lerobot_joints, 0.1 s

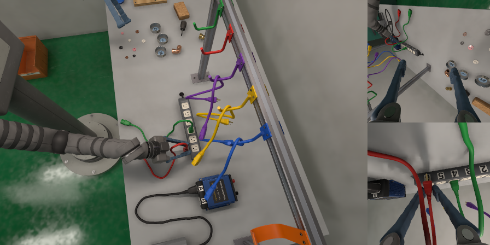R joints 26 -4 13 91 31 -75 -2, 734 -268 70, 81 11 -57, -14 99 0, 20. L joints 60 83 -60 126 -98 57 -148, 489 265 232, 44 -55 -71, 1 79 -61, 124. Camera 685 -451 910, 5 34 -94, 100 -6 3
{"right_j1.pos": 25.7, "right_j2.pos": -4.0, "right_j3.pos": 13.1, "right_j4.pos": 91.0, "right_j5.pos": 31.4, "right_j6.pos": -75.1, "right_j7.pos": -2.0, "right_grip.pos": 16, "left_j1.pos": 60.5, "left_j2.pos": 82.9, "left_j3.pos": -59.8, "left_j4.pos": 125.7, "left_j5.pos": -98.2, "left_j6.pos": 56.5, "left_j7.pos": -147.9, "left_grip.pos": 100}

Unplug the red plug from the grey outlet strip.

{"right_j1.pos": 24.9, "right_j2.pos": -3.6, "right_j3.pos": 12.8, "right_j4.pos": 89.6, "right_j5.pos": 31.1, "right_j6.pos": -72.5, "right_j7.pos": -3.1, "right_grip.pos": 42, "left_j1.pos": 60.5, "left_j2.pos": 82.8, "left_j3.pos": -59.8, "left_j4.pos": 125.7, "left_j5.pos": -98.2, "left_j6.pos": 56.6, "left_j7.pos": -147.9, "left_grip.pos": 100}
